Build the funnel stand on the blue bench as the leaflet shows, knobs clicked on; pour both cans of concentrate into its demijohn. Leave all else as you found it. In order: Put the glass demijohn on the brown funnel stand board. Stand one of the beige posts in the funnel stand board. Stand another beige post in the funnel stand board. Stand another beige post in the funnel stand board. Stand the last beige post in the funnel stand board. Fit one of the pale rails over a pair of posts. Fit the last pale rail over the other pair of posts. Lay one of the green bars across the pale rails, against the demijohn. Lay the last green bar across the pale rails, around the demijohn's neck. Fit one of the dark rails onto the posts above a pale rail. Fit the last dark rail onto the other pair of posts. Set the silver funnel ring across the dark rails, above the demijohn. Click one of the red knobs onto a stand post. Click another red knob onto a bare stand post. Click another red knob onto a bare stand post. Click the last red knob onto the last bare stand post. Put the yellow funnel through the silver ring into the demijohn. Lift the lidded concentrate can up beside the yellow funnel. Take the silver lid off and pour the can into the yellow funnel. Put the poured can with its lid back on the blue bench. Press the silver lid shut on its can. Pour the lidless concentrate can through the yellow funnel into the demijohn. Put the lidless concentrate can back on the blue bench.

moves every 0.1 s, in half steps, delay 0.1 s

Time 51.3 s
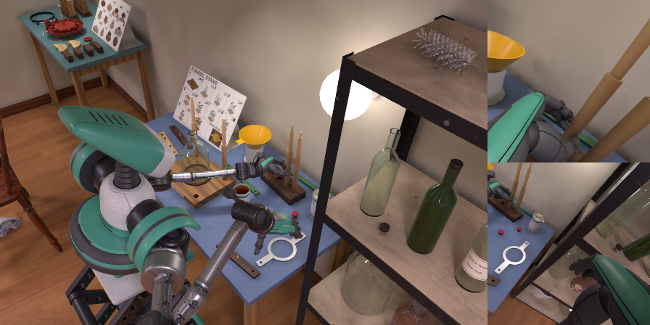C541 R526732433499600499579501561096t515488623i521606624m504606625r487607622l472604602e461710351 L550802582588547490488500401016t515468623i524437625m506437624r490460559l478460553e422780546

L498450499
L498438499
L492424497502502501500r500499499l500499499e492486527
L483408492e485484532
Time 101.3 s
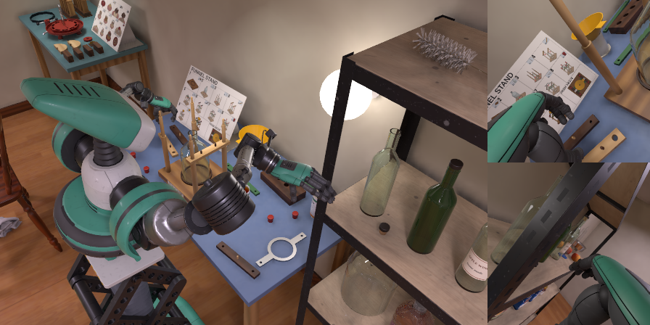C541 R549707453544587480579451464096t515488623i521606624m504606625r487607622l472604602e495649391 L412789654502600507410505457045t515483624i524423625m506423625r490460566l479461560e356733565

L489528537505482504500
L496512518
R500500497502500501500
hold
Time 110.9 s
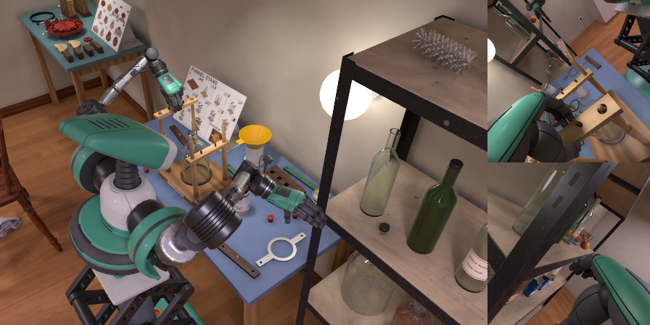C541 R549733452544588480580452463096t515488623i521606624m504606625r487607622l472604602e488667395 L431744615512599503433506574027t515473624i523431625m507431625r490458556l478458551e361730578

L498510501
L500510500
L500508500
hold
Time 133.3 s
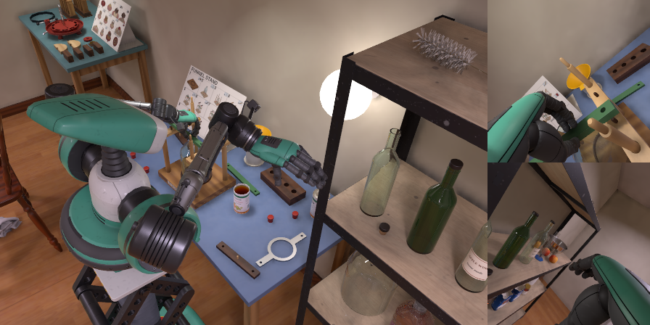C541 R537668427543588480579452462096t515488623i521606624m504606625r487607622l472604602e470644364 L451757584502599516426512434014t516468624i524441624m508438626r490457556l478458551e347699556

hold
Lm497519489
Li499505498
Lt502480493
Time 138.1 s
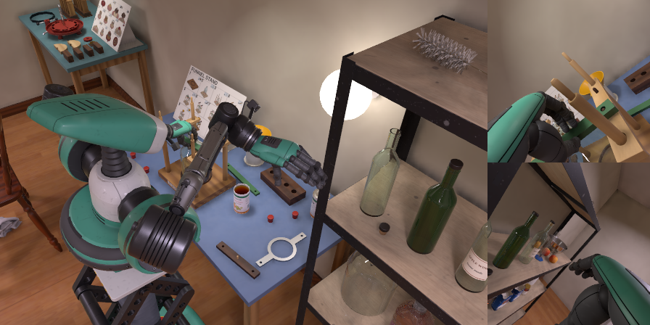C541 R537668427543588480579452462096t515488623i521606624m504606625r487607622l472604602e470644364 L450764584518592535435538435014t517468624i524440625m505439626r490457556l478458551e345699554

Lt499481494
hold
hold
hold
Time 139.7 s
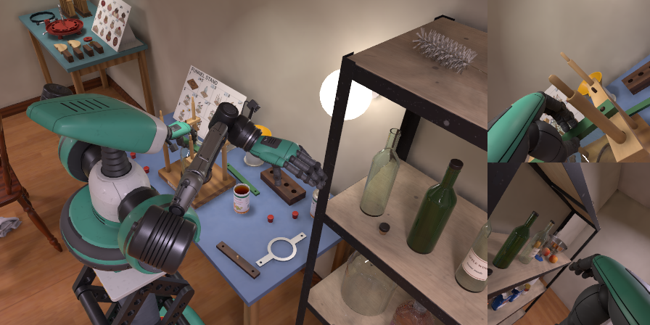C541 R537668427543588480579452462096t515488623i521606624m504606625r487607622l472604602e470644364 L449765583520592534433538437014t516468624i524440625m506438626r490457556l478458551e344698553

L502500503500510500500
L501500502500508500500
hold
Lt497483494m499517490
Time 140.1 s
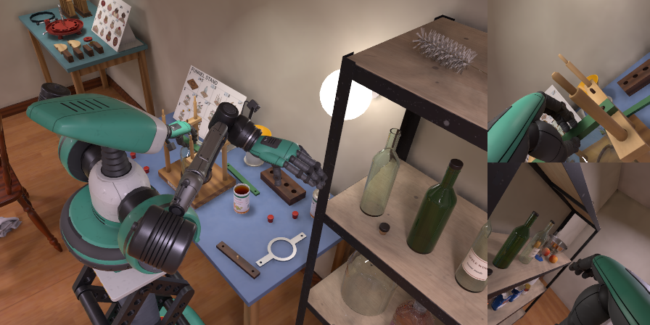C541 R537668427543588480579452462096t515488623i521606624m504606625r487607622l472604602e470644364 L450765584522592533429538440014t516468624i524440625m506438626r490457556l478458551e343697552

L503502500
hold
hold
L500500500t498485495m500514492
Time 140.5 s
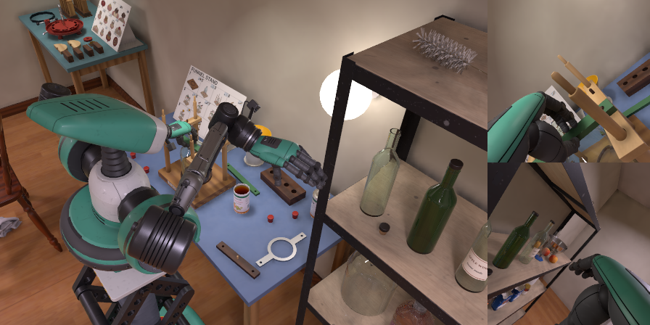C541 R537668427543588480579452462096t515488623i521606624m504606625r487607622l472604602e470644364 L450765584522592533429538441014t515468624i524440625m505438626r490457556l478458551e343697552

Lt499494499i500502500m500505498
L501498502t500501500i500499500m500499500
Lt500501500i500499500m500499500
Lt500502500i500498500m500498500
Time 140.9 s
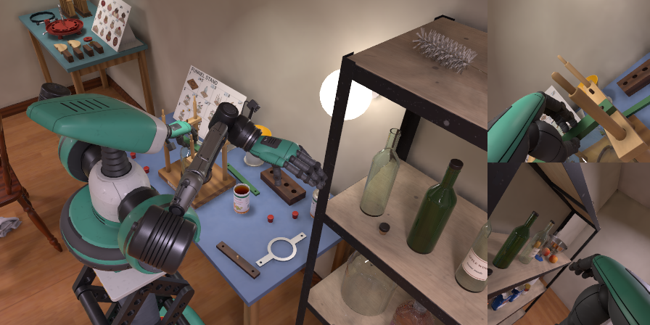C541 R537668427543588480579452462096t515488623i521606624m504606625r487607622l472604602e470644364 L450765584522592533429538441016t515469624i524438625m505438626r490457556l478458551e343697552

L500500500t500502500i500497500m500497500
Lt500505500i500493500m500494500r500500501l500500501
Lt500507500i500492500m501493500r500503503l500502504
Lr500502506l500501503
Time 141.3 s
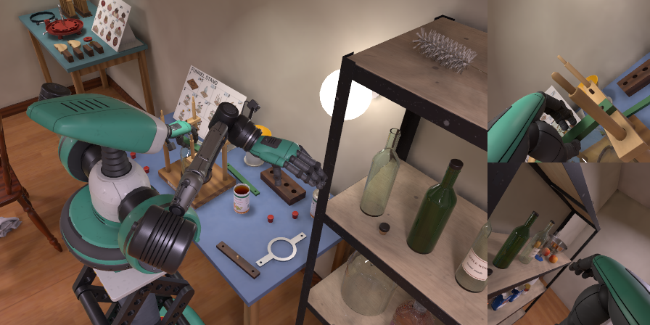C541 R537668427543588480579452462096t515488623i521606624m504606625r487607622l472604602e470644364 L450765584522592533429538441027t515474624i524432625m505432626r490458557l478459552e343697552

Lr500501504l501502505
Lm501499500r500500503l500500503
Lr500500502l500500503
L500500500497500502500t500502501i500499500m501499500r500500502l500500502
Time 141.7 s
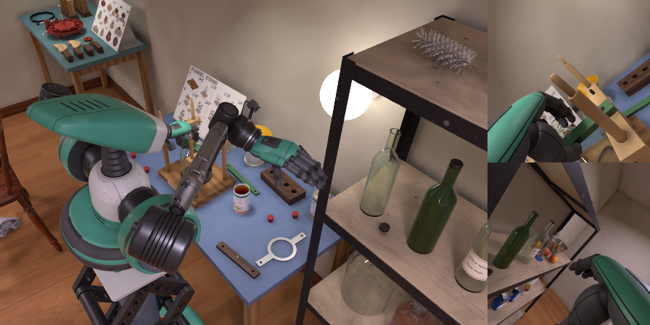C541 R537668427543588480579452462096t515488623i521606624m504606625r487607622l472604602e470644364 L450765584522592533429538441033t515477624i524429626m506429626r490459563l478460557e343697552

L501500502492496506500r500500502
L501500504486492512500t500501500i500499500r500500502
L502500506481490518500r500500502l501500501
L502500506476490522500
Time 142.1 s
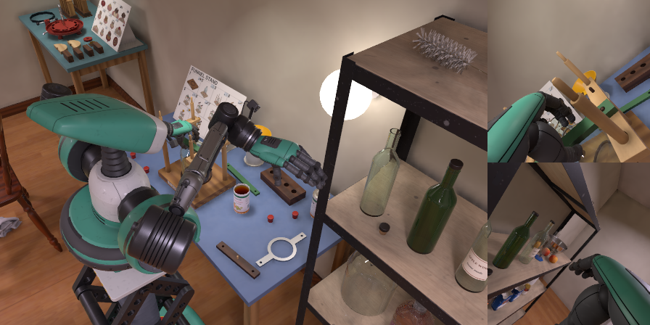C541 R537668427543588480579452462096t515488623i521606624m504606625r487607622l472604602e470644364 L450765584514596526430528435035t515478624i524428626m507428626r490459565l478460559e345698554

L502500503476490522500l501501501
L502502503478490518500t500495500i500505500m500506499
L501506502483492514500t500490500i500511500m500511499
L501506502490496510500t500489500i500512500m500511500
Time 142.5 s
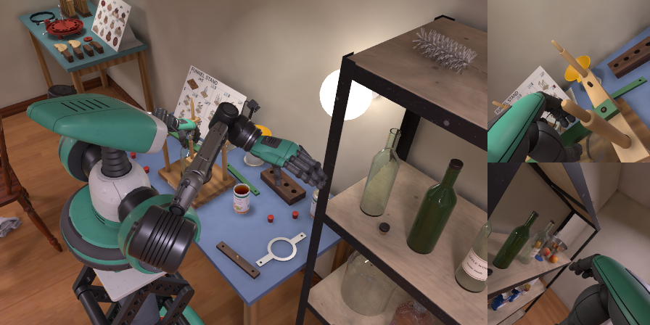C541 R537668427543588480579452462096t515488623i521606624m504606625r487607622l472604602e470644364 L450766584500599511432508427025t515474624i524433626m507434625r490459566l479461560e349701557

Lt500496499i499503499m499502499
L500500500498500501500t501488496i499504498m499504497r500500498l500500498
Lt502478492i498508496m499508495r500500497l500500497
Lt503476491i498511496m500511495l501500497
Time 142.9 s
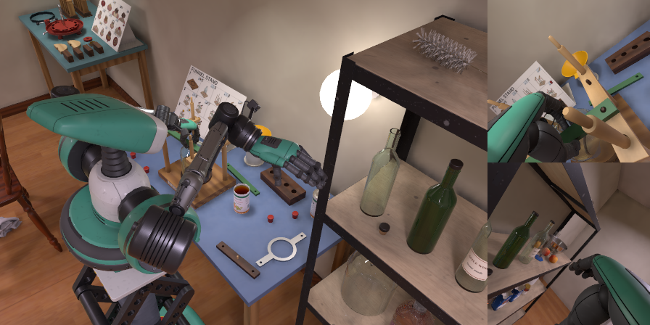C541 R537668427543588480579452462096t515488623i521606624m504606625r487607622l472604602e470644364 L450766584498600509432505427019t515470624i524436625m506436624r490460564l479461558e350702557

Li498512496m500512496r500500497l501499497
Lt502478492r500500497
Ll500500498
L500492500m499512495r500500497l500500498
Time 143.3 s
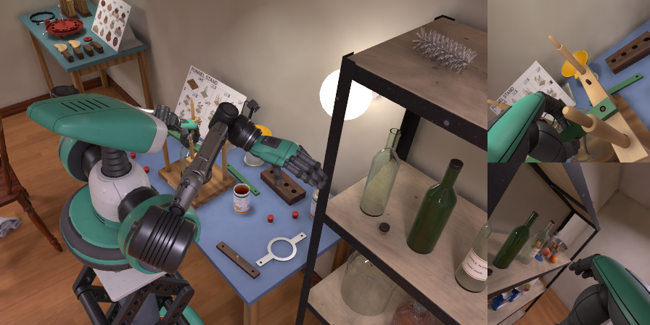C541 R537668427543588480579452462096t515488623i521606624m504606625r487607622l472604602e470644364 L450766584498600509432505427018t515470624i523436625m507436625r490460561l479460555e350702557

L500484500
L500478500r500499497l500499498
L500476500
L500480500500504500500
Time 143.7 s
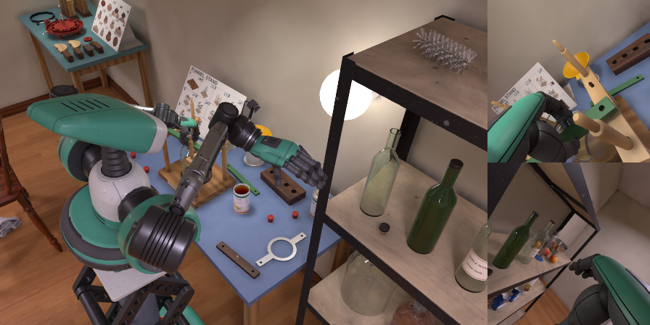C541 R537668427543588480579452462096t515488623i521606624m504606625r487607622l472604602e470644364 L450763584498600509432505427018t515470624i523436625m507436625r490459557l479460552e349701557

L502488503500508500500r499499499l500499499
L504494502500510500500
L504498502500512500500
L501498502r500499499
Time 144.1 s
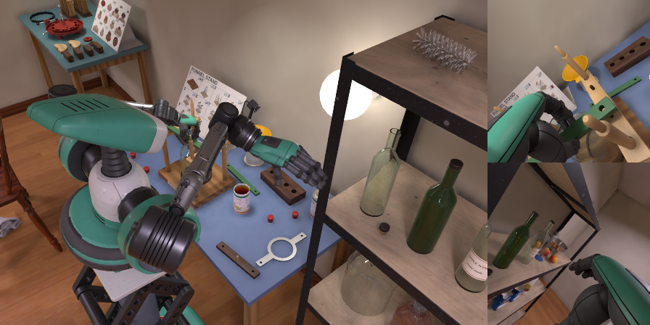C541 R537668427543588480579452462096t515488623i521606624m504606625r487607622l472604602e470644364 L451761584499600509427505432018t515470624i523436625m507436625r490458557l478459551e349701557

hold
hold
hold
L502500499
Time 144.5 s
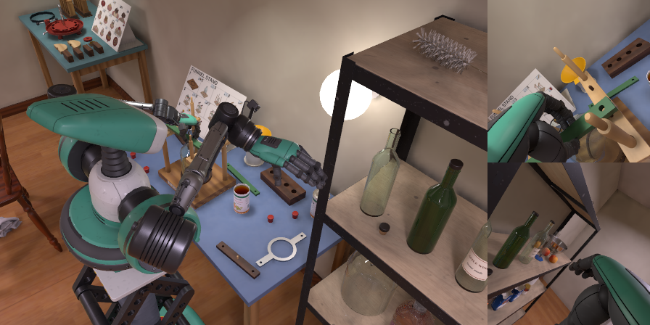C541 R537668427543588480579452462096t515488623i521606624m504606625r487607622l472604602e470644364 L450761585499600509426505433018t515470624i523436625m507436625r490458556l478459551e348700556

L502504499504502502500
L503508498506504505500
L503510498
L502510499
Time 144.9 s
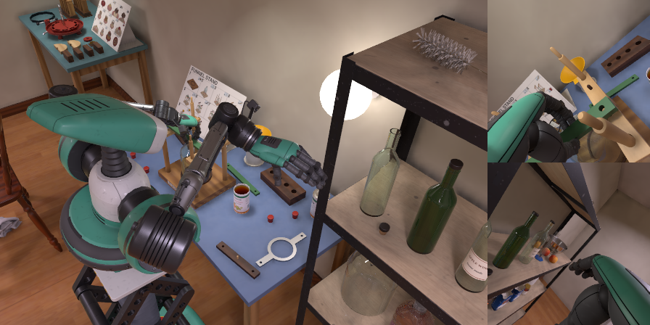C541 R537668427543588480579452462096t515488623i521606624m504606625r487607622l472604602e470644364 L451762584497599512425505434018t515470624i523436625m507436625r490458556l478459551e350701557

L500510500503500500500
L500510500
L500510500500500500500
L500512500
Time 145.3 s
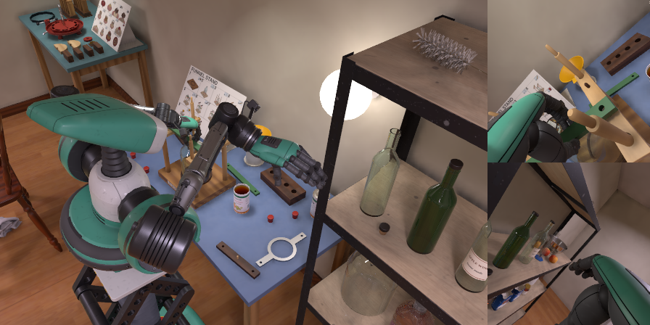C541 R537668427543588480579452462096t515488623i521606624m504606625r487607622l472604602e470644364 L451764585497599512425506434018t515470624i523436625m507436625r490458556l478459551e350702557

L499512498
L499510498
hold
L500500500
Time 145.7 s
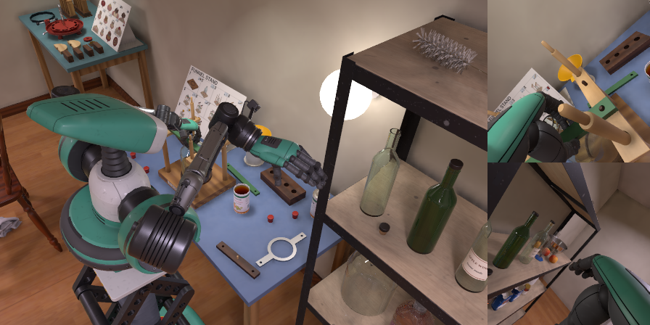C541 R537668427543588480579452462096t515488623i521606624m504606625r487607622l472604602e470644364 L451766584497599512425506434018t515470624i523436625m507436625r490458556l478459551e350702557

hold
hold
Lt501486496i500507498m499508497
L500498500t500498500i500501500m500501500
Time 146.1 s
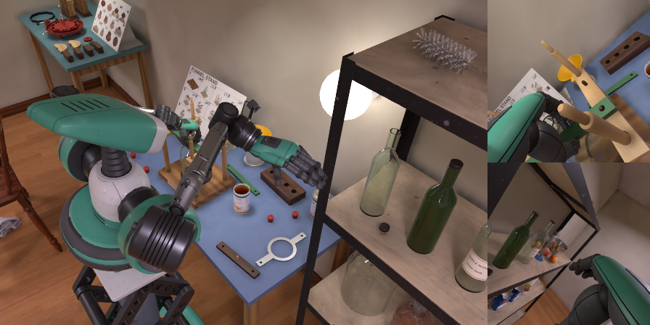C541 R537668427543588480579452462096t515488623i521606624m504606625r487607622l472604602e470644364 L451766584497599512425506434019t515470624i524436625m506436625r490458556l478459551e350702557

Lt500501500i500499500m500499500
Lt500501500i499498500m500498500
Lt500501500i500498500m500498500
Lt500502500i500498500m500498500
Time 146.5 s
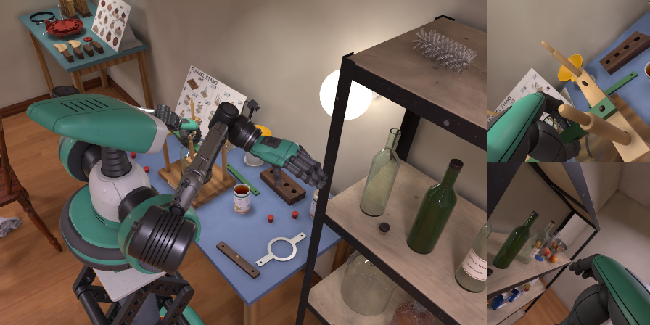C541 R537668427543588480579452462096t515488623i521606624m504606625r487607622l472604602e470644364 L451766584497599512425506434023t515472624i523434625m506434625r490458556l478459551e350702557

Lt500505500i500496500m500496500r500501502l500501502
Lm500496500r500501504l501503503
Lr500503505l501502505
L502486499r500501506
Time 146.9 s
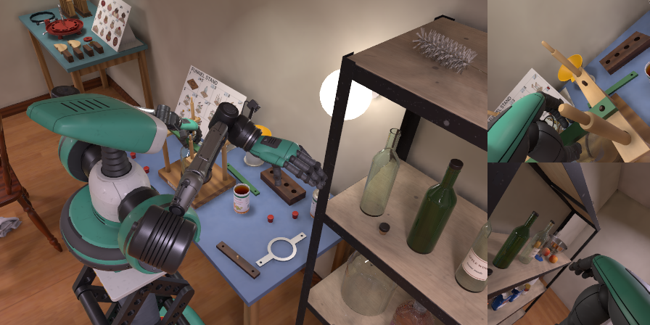C541 R537668427543588480579452462096t515488623i521606624m504606625r487607622l472604602e470644364 L451766584497599512425505434032t515477624i523430625m506430625r490460561l479461555e350702557

L502464496l500500502
L506442501r500499503l500500502
L511430516497498502500r500500502
L523432543495496503500r500500502l500500502
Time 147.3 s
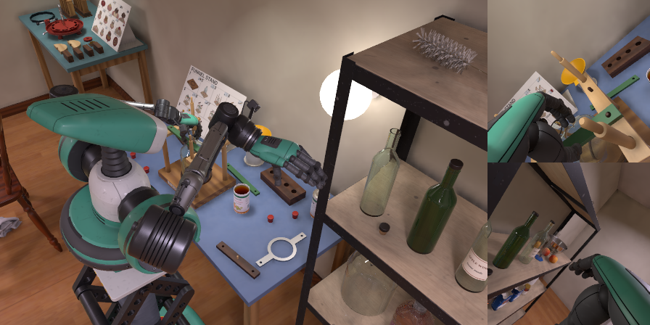C541 R537668427543588480579452462096t515488623i521606624m504606625r487607622l472604602e470644364 L452756585496599512425505434032t515477624i523430625m506429625r490460565l478461558e350701558

L533444572493496505500
L542466595495496503500l501500501
L544486608497496502500
L543506611498494501500
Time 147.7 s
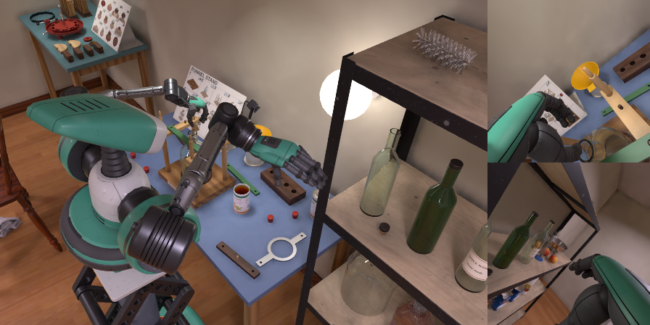C541 R537668427543588480579452462096t515488623i521606624m504606625r487607622l472604602e470644364 L459748602494600507427500432032t515477624i523430625m506429625r490460566l479461559e361708563

L542520612502494499500e571526521
L539530609504494499500
L536536607508496497500
L531540593508496497500
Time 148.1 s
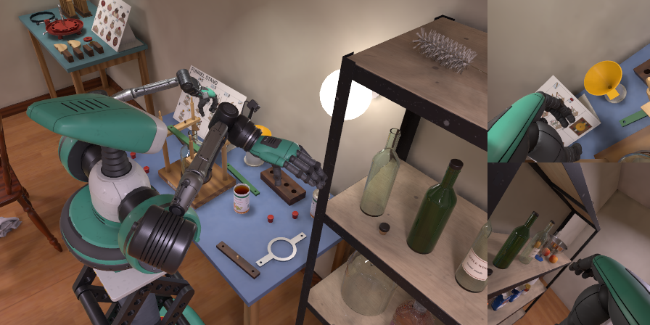C541 R537668427543588480579452462096t515488623i521606624m504606625r487607622l472604602e470644364 L468754627494600507430501429032t515477624i523430625m506429625r490460566l479461559e377713567

L524534573509496496500
L515522546
L508510521
hold
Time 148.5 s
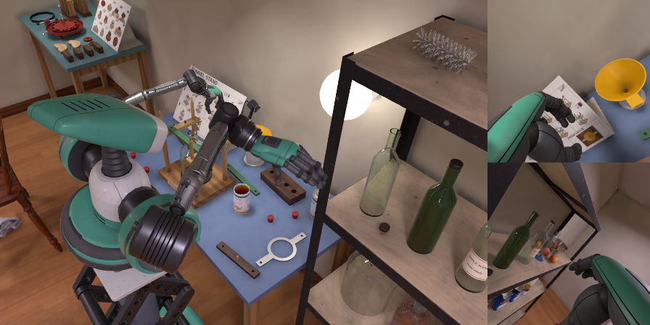C541 R537668427543588480579452462096t515488623i521606624m504606625r487607622l472604602e470644364 L471758635495599510431504428032t515477624i523430625m506429625r490460566l479461559e385716567

hold
L497500500
hold
B500494496
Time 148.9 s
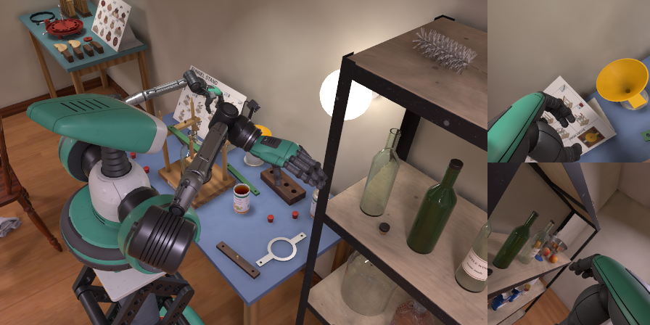C541 R537668427543588480579452462096t515488623i521606624m504606625r487607622l472604602e470644364 L471758635495599511431505428032t515477624i523430625m506429625r490460566l479461559e384716567

B500483489
B499470482
B498461475
B498452470
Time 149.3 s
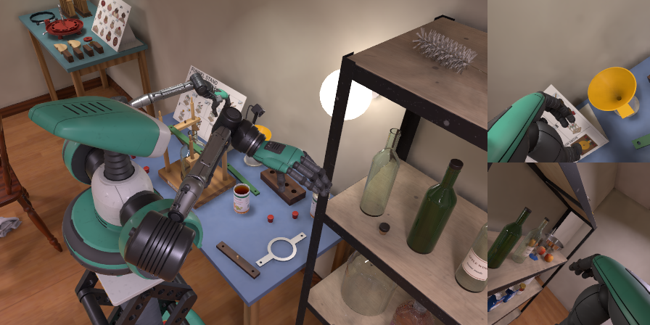C541 R541668414543588477577452459096t515488623i521606624m504606625r487607622l472604602e472644353 L485759625496599511428505431032t515477624i523430625m506429625r490460566l479461559e395716560

B498447466
B497446466
B497449467
B498453470
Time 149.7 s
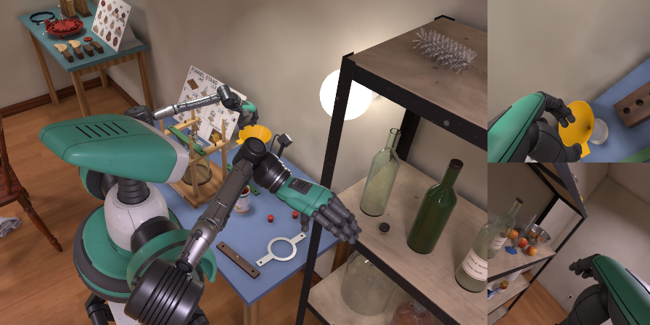C541 R551668380540588474573452451096t515488623i521606624m504606625r487607622l472604602e475644331 L517758596497599512421505439032t515477624i523430625m506429625r490460566l479461559e418716545

B498460475
B499471481
B500483489
L496504507
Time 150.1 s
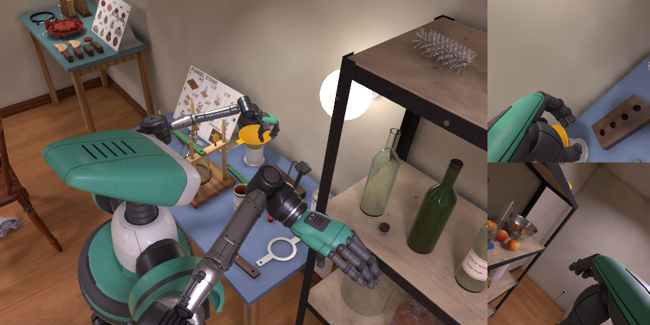C541 R554669365538588472571453447096t515488623i521606624m504606625r487607622l472604602e475644318 L530758582497599512418505443032t515477624i523430625m506429625r490460566l479461559e431716534

hold
hold
hold
hold
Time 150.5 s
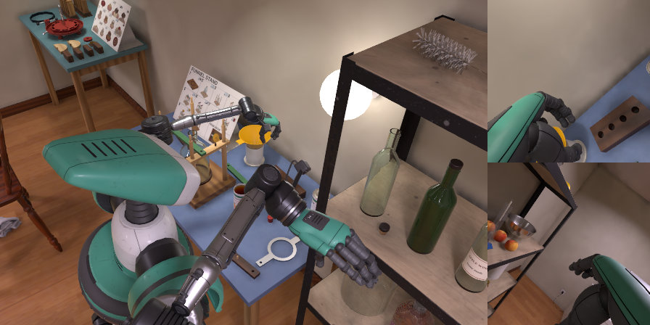C541 R553668367539588472570452448096t515488623i521606624m504606625r487607622l472604602e475644318 L529759584498599511418505443032t515477624i523430625m506429625r490460566l479461559e431716534

hold
hold
hold
hold
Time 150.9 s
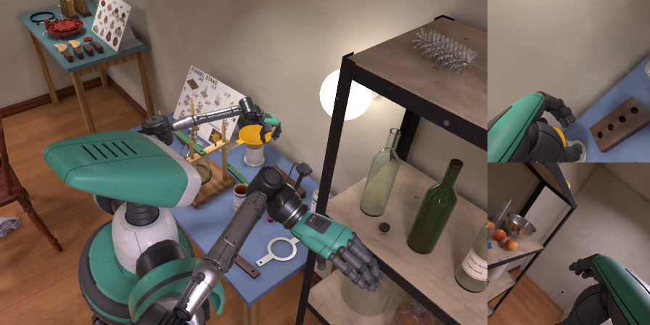C541 R554668366539588472571452448096t515488623i521606624m504606625r487607622l472604602e476644318 L529758583498599512418505443032t515477624i523430625m506429625r490460566l479461559e431716534

hold
L493522502
L485550505500498503500
L475582506
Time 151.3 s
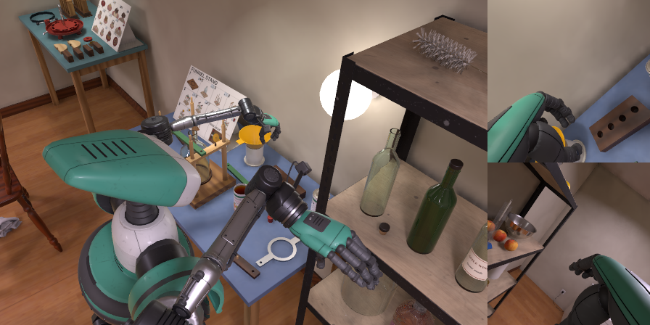C541 R554668366539588472571452448096t515488623i521606624m504606625r487607622l472604602e476644318 L528763584497599512418504442032t515477624i523430625m506429625r490460566l479461559e430717534

L469602506499496501500t500502500i501498500m500498500
L465614505
L463616504500498500500
L463614501
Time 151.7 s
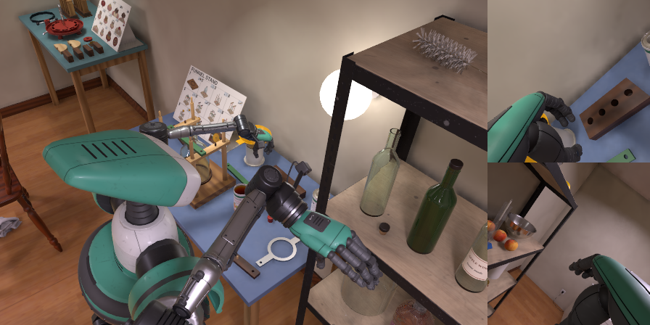C541 R553668367539588472571452448096t515488623i521606624m504606625r487607622l472604602e476644318 L521785585496599511420503441036t515479624i524428625m506428625r490460566l479461559e427723533

L463614501500498500500
L462612502e497528489
L462610505501500499500e501528487
L469590506
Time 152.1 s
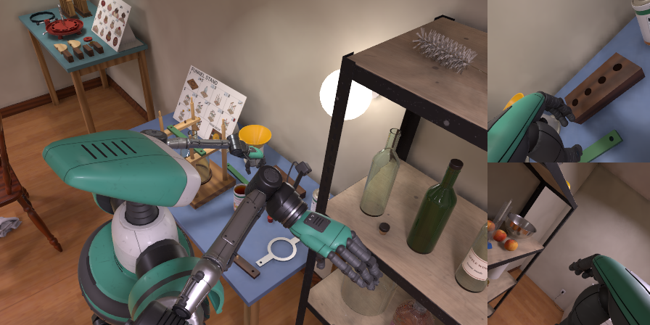C541 R553668366539588472570452448096t515488623i521606624m504606625r487607622l472604602e475644318 L514808586496599511420503440036t515479624i524428625m506427625r490460566l479461559e426729530

L479566505500500497500
L490534502
L496512501
hold
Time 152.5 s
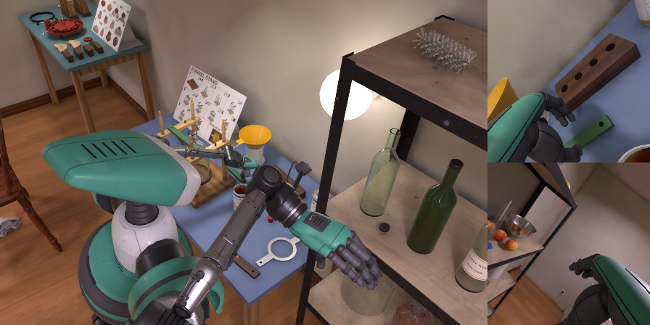C541 R553668366539588472571452448096t515488623i521606624m504606625r487607622l472604602e476644318 L511817587497599511420504440036t515479624i524428625m506427625r490460566l479461559e427733529

hold
hold
hold
hold
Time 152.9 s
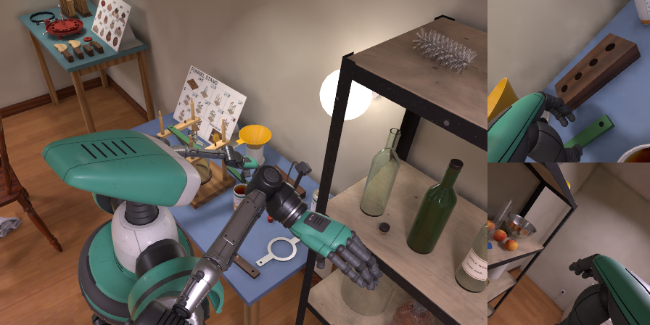C541 R553668366539588472571452448096t515488623i521606624m504606625r487607622l472604602e476644318 L511817587497599511420504440036t515479624i524428625m506427625r490460566l479461559e427733529

L501500499
hold
hold
hold
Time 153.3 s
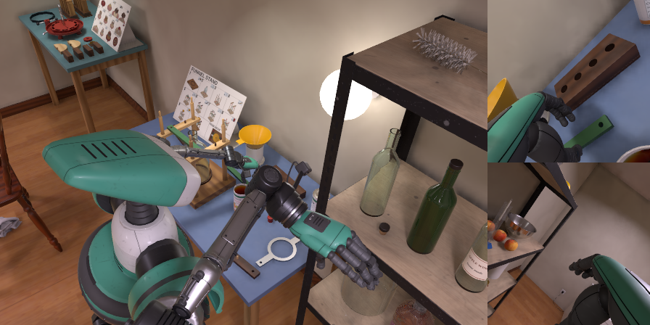C541 R553668366539588472571452448096t515488623i521606624m504606625r487607622l472604602e476644318 L511817586497599511420504440036t515479624i524428625m506427625r490460566l479461559e427733529

L499514504
L496530507501500499500
L496540507
L497540506501498499500t500497500i500502500m500503500
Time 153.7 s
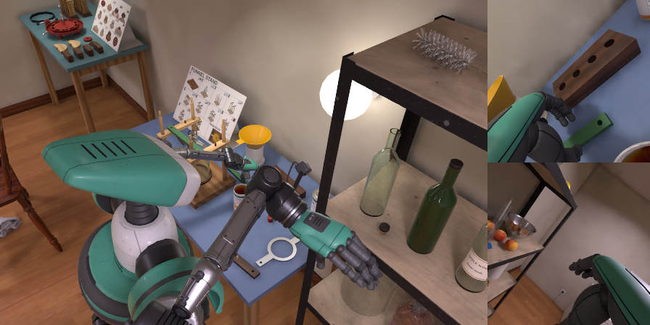C541 R553668366539588472570452448096t515488623i521606624m504606625r487607622l472604602e476644318 L511823588498599512420505440036t515479624i524428625m506427625r490460566l479461559e430735527

L500536506t500492500i500508500m500509500
L499530504t500488500i500512500m500512500
L500516503t500492500i500508500m500504500
Lt501496499i499501499m500502499r500500499
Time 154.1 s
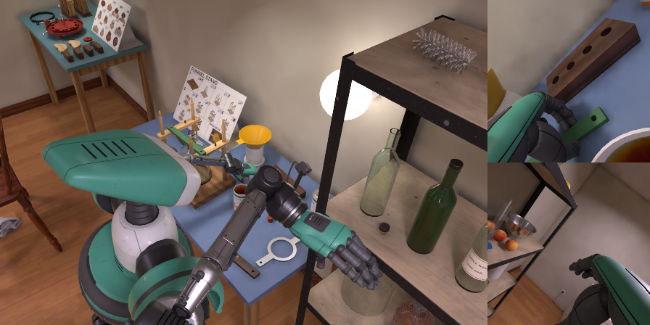C541 R553668366539588472571452448096t515488623i521606624m504606625r487607622l472604602e476644318 L511827589498599512421506439021t515472625i525436626m507436626r490460566l479461559e434738525

Lt502486496i498504498m499506497r500500497l500499498
Lt503477492i498509497m499511495l500500497
Lt503478492i498510497r500500497
Lt503477492i499513497m500513495r500500497l501500498
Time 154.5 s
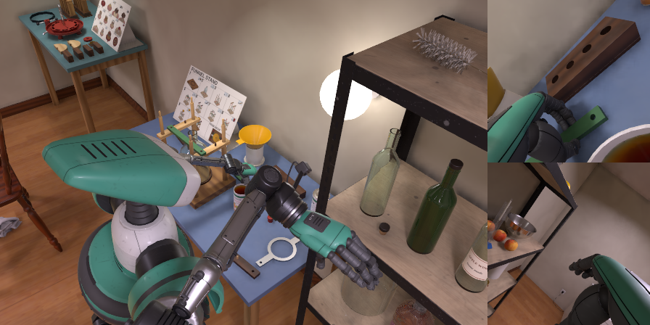C541 R553668366539588472571452448096t515488623i521606624m504606625r487607622l472604602e476644318 L510828589498599512421506439019t515469624i523436625m506436625r490460563l479461557e434738525

Li499513496r500500497l501499498
L500490500t502477492r500500497l501499498
L500474500i498512496r500500497l500500498
L503450500501498501500
